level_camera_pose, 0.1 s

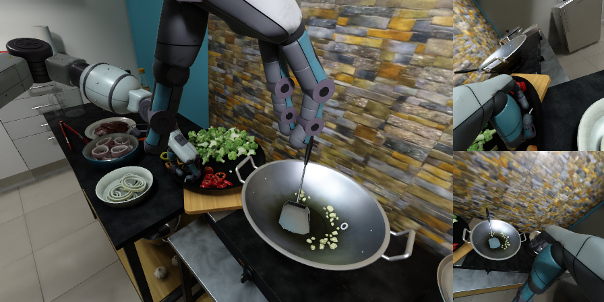R 6 114 203, 0 100 0, 97 0 23, 119, tips 21 -14 152, 30 130 154, 6 130 155. L -125 535 605, 1 100 -1, -86 1 50, 4, tips 24 -41 133, 27 -76 135, 8 -54 93. Camera 563, 2 57 82, 100 -3 0
R502529301500600500597500523119t500500500i500500500m500500500 L469634401501600499414501550004t500500500i500500500m500500500

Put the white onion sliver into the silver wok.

L469635401501600499414501550005t500499500m500501500
